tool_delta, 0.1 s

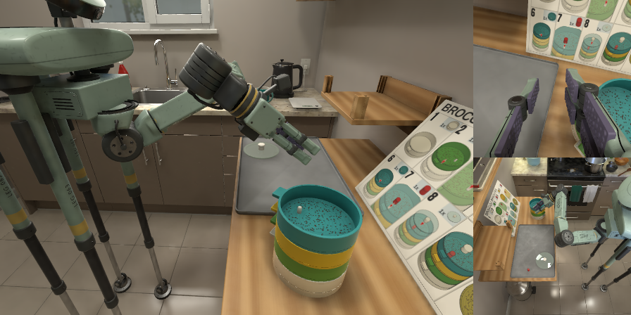R 135 219 443, 77 63 9, 16 -6 -98, 34. Base. Camera 414, 0 48 88, 100 1 0

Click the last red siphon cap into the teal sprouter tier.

R504446520502487486500 B500500500
